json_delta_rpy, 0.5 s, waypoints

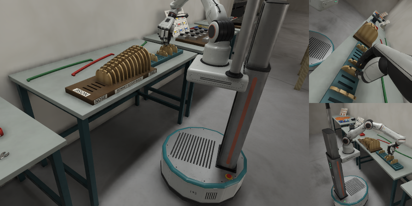R 487 -393 926, 0 0 -100, 23 97 0, 18, tips 21 47 177, 34 86 178, 8 86 178, -14 57 93, -30 56 84. Base. Camera -13 1271 1381, 28 -81 -51, -93 -36 6

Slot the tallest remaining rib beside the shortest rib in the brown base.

{"arm": {"position": {"x": 0.3, "y": 1.6, "z": -21.2}, "rotation": {"roll": 0.1, "pitch": 0.0, "yaw": 0.4}, "grip": 0.07, "thumb": {"thumb_x": 0.0, "thumb_y": 5.0, "thumb_z": 0.0}, "index": {"index_x": 0.0, "index_y": -6.0, "index_z": 0.0}, "middle": {"middle_x": 0.0, "middle_y": -5.0, "middle_z": 0.0}, "ring": {"ring_x": 0.0, "ring_y": 0.1, "ring_z": 0.2}, "little": {"little_x": 0.3, "little_y": -0.7, "little_z": -0.4}}}
